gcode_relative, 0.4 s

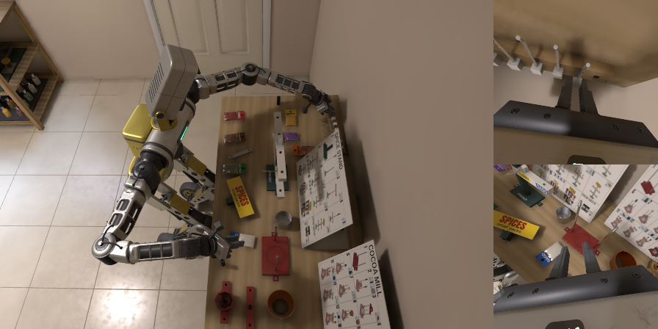R 445 -353 217, 55 52 -66, 83 -44 34, 26. L 680 489 52, 63 24 -74, -35 94 0, 15. Base. Camera 641 -757 1402, -18 51 -84, 96 28 -4

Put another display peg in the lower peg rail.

T2 G91 G1 X-33.4 Y-20.8 Z37.5 A0.0 B0.0 C0.0 S0.0
